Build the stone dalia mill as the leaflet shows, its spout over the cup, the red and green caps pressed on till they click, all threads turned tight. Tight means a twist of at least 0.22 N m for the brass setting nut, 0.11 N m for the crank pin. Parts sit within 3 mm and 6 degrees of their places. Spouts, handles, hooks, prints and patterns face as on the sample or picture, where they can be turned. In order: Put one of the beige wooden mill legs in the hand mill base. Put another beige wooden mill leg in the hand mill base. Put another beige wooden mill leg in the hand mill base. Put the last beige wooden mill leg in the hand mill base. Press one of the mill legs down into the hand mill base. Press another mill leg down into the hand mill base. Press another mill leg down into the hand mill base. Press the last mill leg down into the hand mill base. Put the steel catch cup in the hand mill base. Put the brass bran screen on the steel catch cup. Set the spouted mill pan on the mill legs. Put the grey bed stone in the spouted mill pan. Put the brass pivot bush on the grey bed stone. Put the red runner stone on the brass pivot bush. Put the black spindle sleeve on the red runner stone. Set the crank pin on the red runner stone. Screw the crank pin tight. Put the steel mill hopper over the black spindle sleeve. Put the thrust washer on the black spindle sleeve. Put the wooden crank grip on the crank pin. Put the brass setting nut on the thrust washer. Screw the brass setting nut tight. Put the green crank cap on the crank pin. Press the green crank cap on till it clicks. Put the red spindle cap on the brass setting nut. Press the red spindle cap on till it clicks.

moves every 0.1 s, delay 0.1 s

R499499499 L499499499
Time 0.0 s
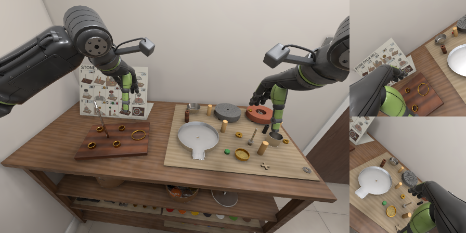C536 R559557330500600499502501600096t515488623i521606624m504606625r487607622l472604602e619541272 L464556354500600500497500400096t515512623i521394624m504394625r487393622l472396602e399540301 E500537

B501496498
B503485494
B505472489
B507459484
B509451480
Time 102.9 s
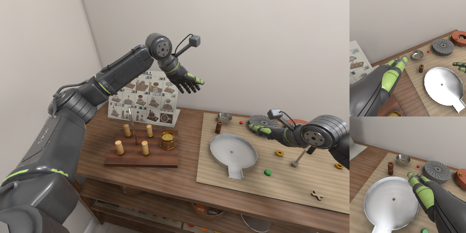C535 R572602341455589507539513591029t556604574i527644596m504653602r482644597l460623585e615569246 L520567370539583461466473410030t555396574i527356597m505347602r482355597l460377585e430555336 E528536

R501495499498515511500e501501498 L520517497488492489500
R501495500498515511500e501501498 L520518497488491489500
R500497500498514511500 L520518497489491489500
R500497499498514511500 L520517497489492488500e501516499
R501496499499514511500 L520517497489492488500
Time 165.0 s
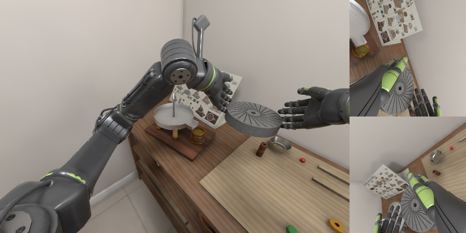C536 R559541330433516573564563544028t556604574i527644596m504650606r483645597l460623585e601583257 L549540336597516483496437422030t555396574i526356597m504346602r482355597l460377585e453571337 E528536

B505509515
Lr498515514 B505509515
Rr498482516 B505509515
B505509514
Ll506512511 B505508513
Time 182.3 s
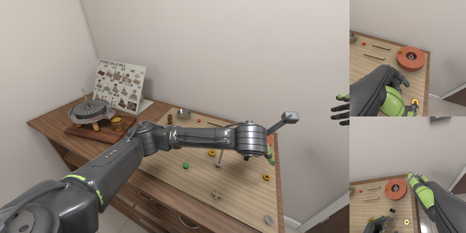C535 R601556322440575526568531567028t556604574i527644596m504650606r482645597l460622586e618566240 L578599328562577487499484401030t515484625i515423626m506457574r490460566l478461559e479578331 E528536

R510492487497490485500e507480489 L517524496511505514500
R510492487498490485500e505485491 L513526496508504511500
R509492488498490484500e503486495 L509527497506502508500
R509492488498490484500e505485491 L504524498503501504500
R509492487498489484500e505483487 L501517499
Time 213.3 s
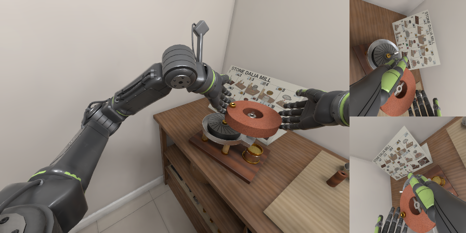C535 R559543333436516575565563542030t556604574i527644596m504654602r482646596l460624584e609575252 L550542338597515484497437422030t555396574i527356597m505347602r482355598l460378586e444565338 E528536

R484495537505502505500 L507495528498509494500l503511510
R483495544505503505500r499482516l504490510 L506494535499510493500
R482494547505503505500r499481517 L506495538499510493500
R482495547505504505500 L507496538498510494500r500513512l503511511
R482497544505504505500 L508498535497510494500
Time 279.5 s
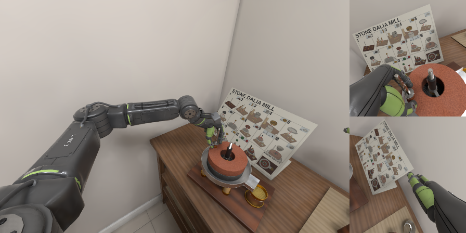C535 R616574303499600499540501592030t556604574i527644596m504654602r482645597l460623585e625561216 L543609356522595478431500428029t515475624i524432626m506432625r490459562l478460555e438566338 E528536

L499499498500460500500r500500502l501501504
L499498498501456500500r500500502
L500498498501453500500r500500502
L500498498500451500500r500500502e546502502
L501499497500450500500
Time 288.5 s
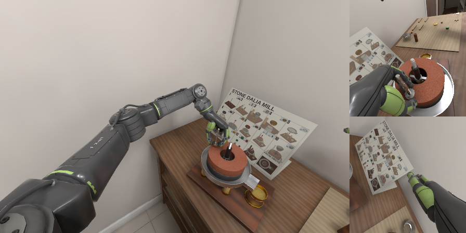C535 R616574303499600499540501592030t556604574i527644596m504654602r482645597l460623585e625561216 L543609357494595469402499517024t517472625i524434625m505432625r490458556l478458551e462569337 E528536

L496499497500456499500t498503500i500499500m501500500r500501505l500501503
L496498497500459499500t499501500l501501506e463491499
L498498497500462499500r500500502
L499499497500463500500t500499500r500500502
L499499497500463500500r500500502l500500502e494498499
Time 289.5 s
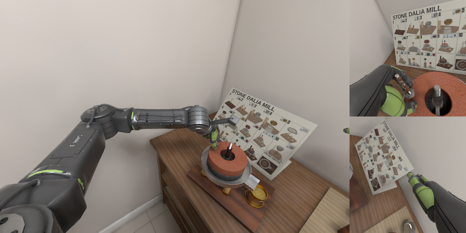C535 R616574303499600499540501592030t556604574i527644596m504654602r482645597l460623585e626561216 L543609357531595492476499403029t515475624i524432625m506431625r490459565l479460559e442567338 E528536

L501499497501450500500
L500499498500453501500e552502496
L500499498500469501500
hold
L497499499
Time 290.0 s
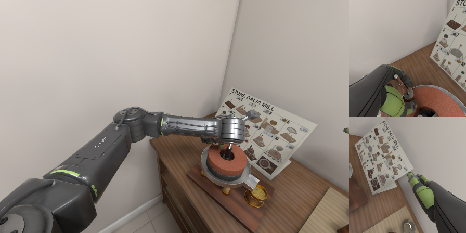C535 R616574303499600499540501592030t556604574i527644596m504654602r482645597l460623585e625561216 L543609357528595515547500412029t515475624i524432625m506431625r490459566l479460559e465569337 E528536

hold
Lt500496500i500504500m500504500
hold
L500499499500501500500i500504500m500504500
L499499500500502500500t500497500i500504500m500504500
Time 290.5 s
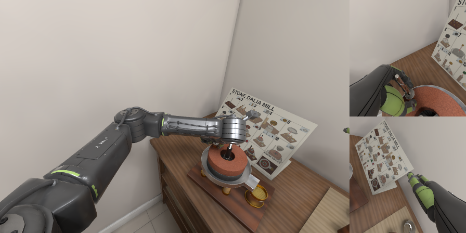C535 R616574303499600499540501592030t556604574i527644596m504654602r482645597l460623585e625561216 L543609356528595515546500411022t516472624i524435625m506434625r490459566l479460559e466569337 E528536

L498499500500504500500t499497500i500504500m500499500
L498499500500512500500t499501500i499502500m501500500
L498499500500523500500t501488497i499505499m500506498r500500499l500500499
L498500502499539499500t502478492i498510496m499512495r500500497l500500497
L498500502499551499500t502476491i498511496m499513495l501500497e448496501
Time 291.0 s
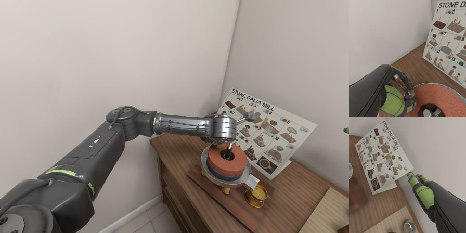C535 R616574303499600499540501592030t556604574i527644596m504654602r482645597l460623585e625561216 L543609357531595504512500401017t516470624i524438625m506436625r490459564l478460558e454568338 E528536

L497499502499551499500t502474489i498511495m499513494r500500497
L498499502500547500500t502471488i498513495m500515494r500500497l501499498e467490498
L499499502500537499500t502468486i498515494m499516493l500500498
L498498501500518499500r500500497l500500498
Lr500500497l500500498
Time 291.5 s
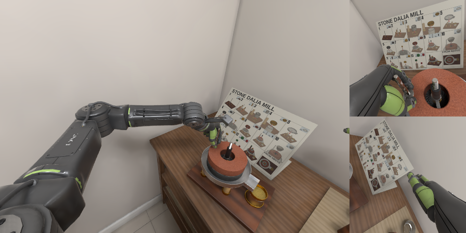C535 R616574303499600499540501592030t556604574i527644596m504654602r482645597l460623585e625561216 L543609356526595483444500417016t517468624i524439624m505437624r490460560l479460555e439565338 E528536

Lt501469485l500499498
hold
L498499501499506500500t500469486m501516493r499499498l500499498e498494500
L498500502499520500500
L498500503499530499500
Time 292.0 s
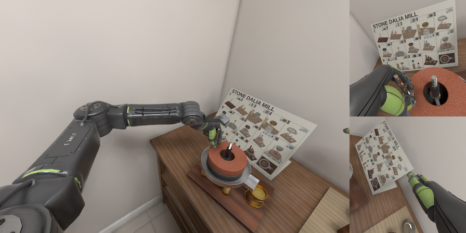C535 R616575303499600499540501592030t556604574i527644596m504654602r482645597l460623585e625562216 L543610356523595479433500426015t517468624i525439624m506436624r490459557l478459552e438564338 E528536

L498499503498529498500r500499499l500499499
L498499502499516499500
hold
hold
L498499502499515500500
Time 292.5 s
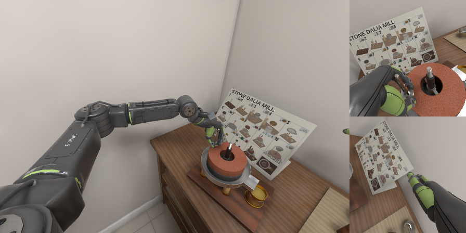C535 R616575303499600499540501592030t556604574i527644596m504654602r482645597l460623585e625562216 L543610357518594473416501446015t517468624i525439624m506436624r490458556l478458551e439565338 E528536

L499499503499530500500
L499499502499532500500e526515501
L499499501500520499500
Lt499469486r500499500
hold
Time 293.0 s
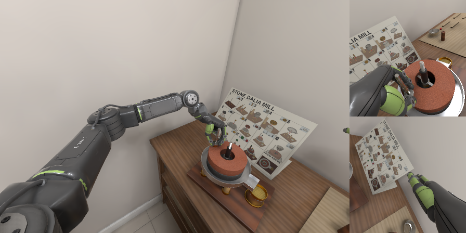C535 R616574303499600499540501592030t556604574i527644596m504654602r482645597l460623585e625561216 L543609357507594468402501482015t517468624i525439624m506436624r490458556l478458551e446569338 E528536

hold
L499499501499519501500
L500499502499537501500
L500499501499532501500
L499498501500514500500
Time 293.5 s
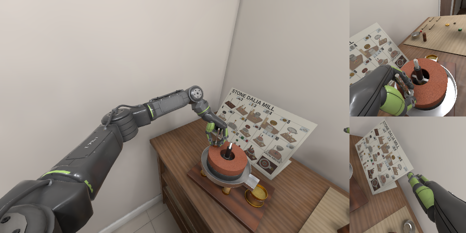C535 R616574303499600499540501592030t556604574i527644596m504654602r482645597l460623585e625561217 L543609357496594467401501515015t517468624i525439624m506436624r490457556l478458551e457570338 E528536

Lt498469486
hold
hold
L499499501500505501500
L499499501500513501500
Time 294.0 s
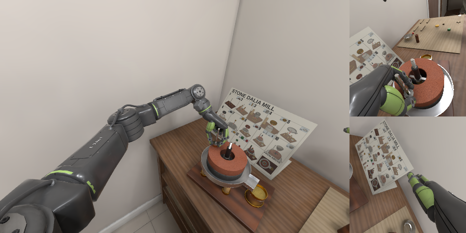C535 R616574303499600499540501592030t556604574i527644596m504654602r482645597l460623585e625561217 L543609357493595468403501524015t516468624i525439624m506436625r490457556l478458551e463569338 E528536

L500498501499518501500
L500498501499519500500
L500498501500520500500
L498498499500516501500
L497498498500508501500
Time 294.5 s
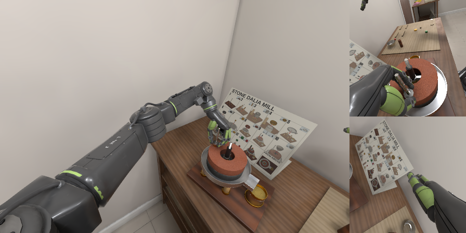C535 R616574303499600499540501592030t556604574i527644596m504654602r482645597l460623585e625561217 L543609358484594472415501552015t516467623i525439624m506436625r490457556l478458551e479565334 E528536

L497498498
hold
hold
L498498499t499483494i498508498m500510497
L499498499501497500500t500499500i500501500m500502500
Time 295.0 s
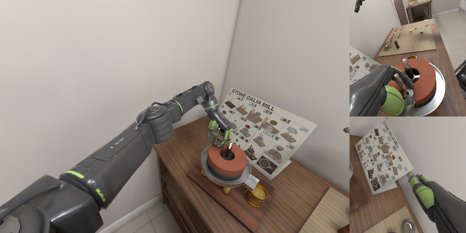C535 R616574303499600499540501592030t556604574i527644596m504654602r482645597l460623585e625561216 L543609358482594472417501556016t515467623i525439625m506435625r490457556l478458551e485563331 E528536

L498499499501489500500t501502500i500498500m500499500
L497499500501481501500t501503500i500496500m500496500
L496500500500473501500t500503499i500496499m500496499e449510511
L496500498500465500500t500503500e442509510
L496499497499461500500m500501500e443507505
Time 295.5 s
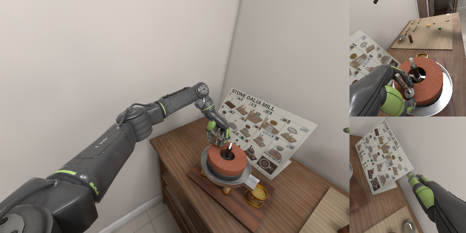C535 R616574303499600499540501592030t556604574i527644596m504654602r482645597l460623585e625561216 L543610358491595470404499527024t515471623i525433625m506431625r490457556l478458551e468568336 E528536

L496499497499460500500e452502502
L497499497500460500500
L497499498501461500500
L497499498500462499500
L498499497500463499500i499500501e484498498
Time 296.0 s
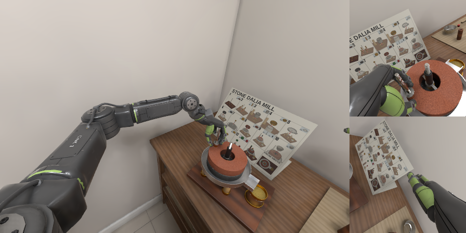C535 R616574303499600499540501592030t556604574i527644596m504654602r482645597l460623585e625561216 L543609357513595472410499456026t515473624i526433624m506432625r490457556l478458551e443567338 E528536

L498499497500468499500e494508498
L499498499500480500500
Lm500501499
L499499500500499500500i500501499
hold
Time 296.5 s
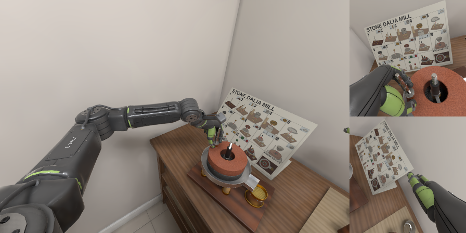C535 R616574303499600499540501592030t556604574i527644596m504654602r482645597l460623585e625561216 L543609357523595479433500426026t515473624i525433625m506432625r490457556l478458551e438568337 E528536

Lt500494501i499504501m500507501r500503510l501503509
L499499499500501500500t500497500i499501500m500501500
L499499499500502500500t501486496i498506499m500506498r500501506l501502505
Lt503476490i498512495m499511494r500499498l500499498
L499499499500501500500t504471486i498516494m499515493r500500497l501500497
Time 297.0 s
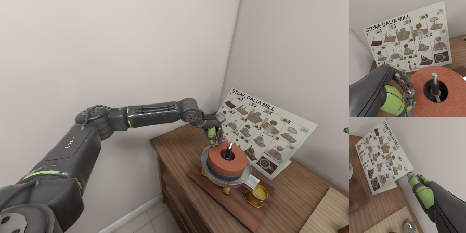C535 R616574303499600499540501592030t556604574i527644596m504654602r482645597l460623585e625561216 L543609357523595478431500427018t515467623i524434625m506434624r490460564l479461557e438568337 E528536

L499498499500502500500t503473488r500500497l501500498
Lt503471487i497518494m500516494r500500497l500500498
L499498500500502500500l500500498
L499498500500506500500r500500497l500500498
L499498500499519500500r500499497l500499498e504498501
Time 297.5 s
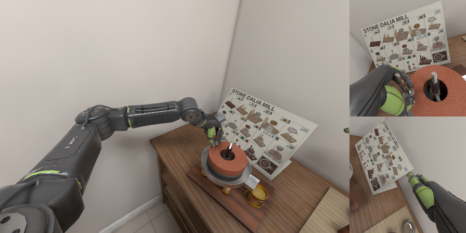C535 R616574303499600499540501592030t556604574i527644596m504654602r482645597l460623585e625561216 L543609357522595477429500430016t516467623i524435625m505436624r490460560l479460554e438568337 E528536

L500499500499531499500
L500498500500526499500
L499498499500513499500r499499499l500499498
L499498498
hold
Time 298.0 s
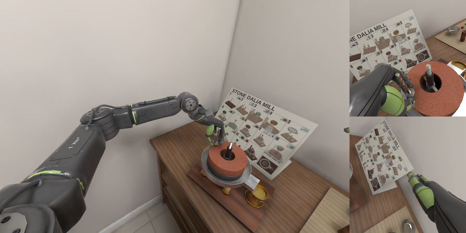C536 R616574303499600499540501592030t556604574i527644596m504654602r482645597l460623585e625561216 L543609357514595471409500459016t515467623i524435625m505436624r490458557l478459551e442569337 E528536

Lr500499499
L499499499500510501500
L500499499500527501500
L501498499500535500500e537511500
L500498498500525499500
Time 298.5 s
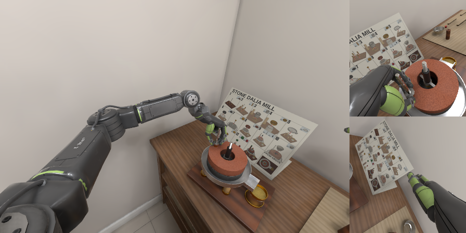C535 R616574303499600499540501592030t556604574i527644596m504654602r482645597l460623585e625561216 L543609357505595469402499482016t516467623i524435625m505436624r490457556l478459551e446570338 E528536

hold
L499498498500502500500t500470486m500513494r500499500
hold
hold
L499498499500516500500
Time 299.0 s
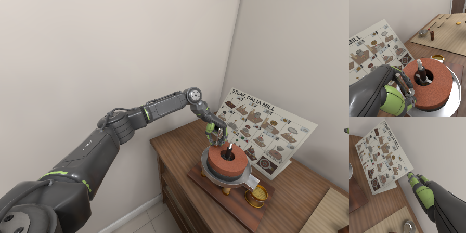C536 R616574303499600499540501592030t556604574i527644596m504654602r482645597l460623585e625561216 L543609357501595468400500498016t517467623i523435625m505437624r490457556l478458551e453572337 E528536

L500498499500531500500
L501498499500533500500
L500498498500520500500t498470486m501512495
hold
L497497498501502500500t495469485m501509496
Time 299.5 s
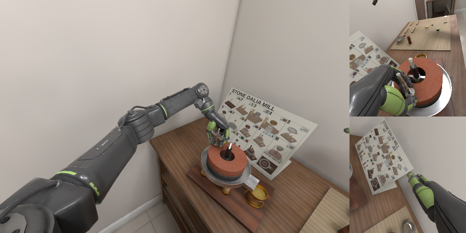C536 R616574303499600499540501592030t556604574i527644596m504654602r482645597l460623585e625561215 L543610357489595469407501536016t520468623i523436625m506438623r490457556l478458551e469569335 E528536

hold
hold
Lt497480492i499511497m500507498
L498498498500497501500t499495499i500503500m500502500
L497498498500488501500t501502500i500499500m500499500
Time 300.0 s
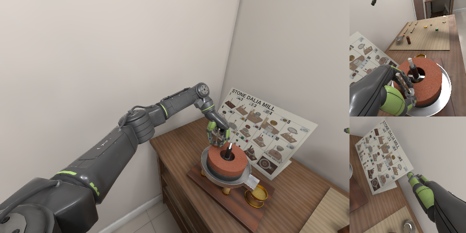C536 R616574303499600499540501592030t556604574i527644596m504654602r482645597l460623585e625561215 L543610357489595470407500536016t519467623i524435625m505437624r490457556l478458551e469569335 E528536

L497498499501477500500t501503500i499496500m500497500
L496499499501466500500t501503500e453506504
L495499499500459500500i500497500
L496499499500458500500t500501500i500501500m500499500
L497500498501460500500
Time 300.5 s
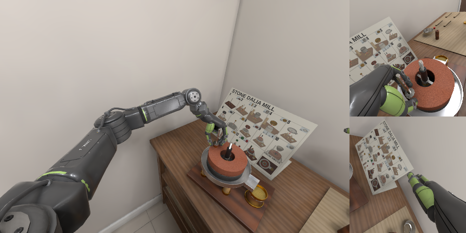C535 R616574303499600499540501592030t556604574i527644596m504654602r482645597l460623585e625561216 L543609357505595468402499482024t519472624i523431625m505433624r490457556l478458551e451572338 E528536

L498499497500461499500
L498499497500460499500m500501500e485510496
L498499498500468500500m500502500e497517496
L499499499500484500500
hold
